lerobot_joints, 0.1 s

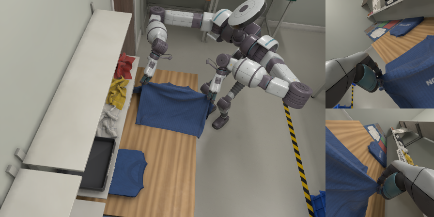R joints 125 50 -79 108 59 -67 19, 837 -179 972, 28 -25 -93, 80 59 8, 0, tips 22 54 151, 31 72 155, 6 64 152. L joints 152 52 -103 139 74 -102 119, 574 187 971, 1 0 -100, -81 -59 -1, 0, tips 22 -52 151, 30 -70 154, 6 -66 153. Torso joints 290. Base. Camera 1510 696 2194, -41 -41 -81, -77 64 7
{"right_j1.pos": 125.0, "right_j2.pos": 50.3, "right_j3.pos": -79.5, "right_j4.pos": 107.7, "right_j5.pos": 58.8, "right_j6.pos": -67.2, "right_j7.pos": 18.6, "right_grip.pos": 0, "right_thumb_x.pos": 22.0, "right_thumb_y.pos": 54.3, "right_thumb_z.pos": 151.3, "right_index_x.pos": 30.7, "right_index_y.pos": 72.3, "right_index_z.pos": 155.1, "right_middle_x.pos": 6.0, "right_middle_y.pos": 64.3, "right_middle_z.pos": 151.6, "left_j1.pos": 152.1, "left_j2.pos": 52.4, "left_j3.pos": -103.0, "left_j4.pos": 139.4, "left_j5.pos": 73.9, "left_j6.pos": -102.3, "left_j7.pos": 118.8, "left_grip.pos": 0, "left_thumb_x.pos": 22.3, "left_thumb_y.pos": -51.5, "left_thumb_z.pos": 151.3, "left_index_x.pos": 30.0, "left_index_y.pos": -70.0, "left_index_z.pos": 154.2, "left_middle_x.pos": 5.5, "left_middle_y.pos": -65.7, "left_middle_z.pos": 152.7, "t1.pos": 290.1, "forward.pos": 0.0, "left.pos": 0.0, "turn_left.pos": 0.0}

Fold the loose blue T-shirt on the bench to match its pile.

{"right_j1.pos": 126.9, "right_j2.pos": 51.2, "right_j3.pos": -77.7, "right_j4.pos": 109.7, "right_j5.pos": 62.0, "right_j6.pos": -71.2, "right_j7.pos": 22.0, "right_grip.pos": 0, "right_thumb_x.pos": 23.9, "right_thumb_y.pos": 71.9, "right_thumb_z.pos": 143.8, "right_index_x.pos": 29.2, "right_index_y.pos": 54.8, "right_index_z.pos": 148.4, "right_middle_x.pos": 6.1, "right_middle_y.pos": 62.7, "right_middle_z.pos": 150.7, "left_j1.pos": 154.9, "left_j2.pos": 55.2, "left_j3.pos": -101.0, "left_j4.pos": 139.3, "left_j5.pos": 76.5, "left_j6.pos": -102.0, "left_j7.pos": 112.6, "left_grip.pos": 0, "left_thumb_x.pos": 24.3, "left_thumb_y.pos": -69.9, "left_thumb_z.pos": 144.2, "left_index_x.pos": 29.1, "left_index_y.pos": -54.5, "left_index_z.pos": 148.2, "left_middle_x.pos": 6.2, "left_middle_y.pos": -62.1, "left_middle_z.pos": 151.0, "t1.pos": 291.7, "forward.pos": -0.1, "left.pos": 0.1, "turn_left.pos": 0.0}
